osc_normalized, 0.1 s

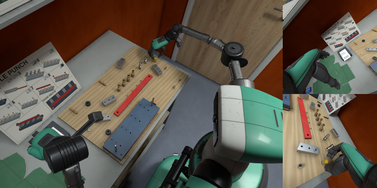R 590 -455 901, 0 0 -100, 71 70 0, 27, tips 15 26 124, 24 67 125, 6 68 125, -10 40 66, -22 39 60. L 491 338 1221, 0 0 -100, -100 0 0, 96, tips 15 12 123, 21 -106 124, 4 -106 125, -13 -107 122, -28 -104 102. Base. Camera 228 393 1813, 25 -50 -83, -83 -55 8

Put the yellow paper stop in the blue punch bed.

[-0.001, -0.003, -0.013, 0.000, 0.000, 0.000, 0.44, 0.000, 0.000, 0.000, 0.000, 0.000, 0.000, 0.000, 0.000, 0.000, 0.000, 0.000, 0.000, 0.000, 0.000, 0.000, 0.000, 0.000, 0.000, 0.000, 0.000, 0.000, -1.00, 0.000, 0.000, 0.000, 0.000, 0.000, 0.000, 0.000, 0.000, 0.000, 0.000, 0.000, 0.000, 0.000, 0.000, 0.000, 0.000, 0.000, 0.000]
